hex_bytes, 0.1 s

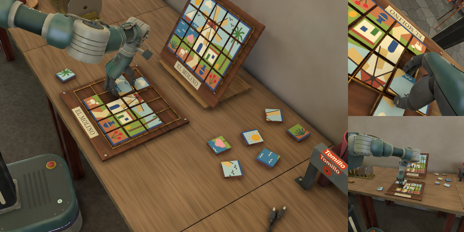R -176 993 1131, 12 99 8, -84 15 -52, 54, tips 15 11 125, 24 80 125, 6 80 125, -10 42 56, -22 42 51. Base. Camera 1848, 0 71 71, 100 -1 0

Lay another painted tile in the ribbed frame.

8008008008008008006B37FF7F2801800800800800800800800800800800800800800800800
